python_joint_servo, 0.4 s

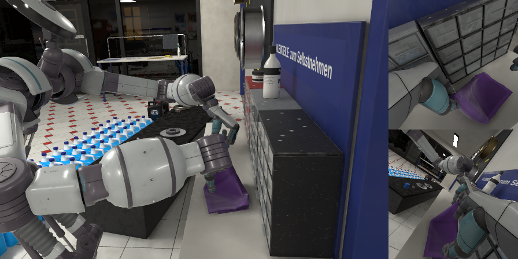R joints 88 59 -62 91 132 -64 -72, 716 -226 982, 3 42 -91, 5 90 42, 49, tips 21 11 153, 21 106 155, 9 54 93. L joints 96 37 -69 107 57 -74 63, 743 6 974, -15 -23 -96, -98 15 12, 0, tips 22 -45 154, 26 -66 156, 9 -56 79. Torso joints 444. Camera 764 -1116 1422, -11 95 -31, 99 10 -5
right.servo_j([1.528, 1.023, -1.089, 1.582, 2.311, -1.112, -1.254])
right.gripper.move(0.049)
right.move_thumb(0.021, 0.011, 0.153)
right.move_index(0.021, 0.106, 0.155)
right.move_middle(0.009, 0.054, 0.093)
left.servo_j([1.674, 0.650, -1.213, 1.861, 1.000, -1.297, 1.095])
left.gripper.move(0.000)
left.move_thumb(0.022, -0.045, 0.154)
left.move_index(0.026, -0.066, 0.156)
left.move_middle(0.009, -0.056, 0.079)
torso.move(0.444)

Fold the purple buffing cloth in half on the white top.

right.servo_j([1.377, 1.046, -1.003, 1.600, 2.570, -1.058, -1.270])
right.move_thumb(0.022, 0.010, 0.153)
right.move_middle(0.009, 0.055, 0.093)
left.servo_j([1.765, 0.662, -1.185, 1.929, 1.034, -1.401, 1.083])
left.move_thumb(0.024, -0.071, 0.144)
left.move_index(0.029, -0.042, 0.146)
left.move_middle(0.009, -0.055, 0.079)
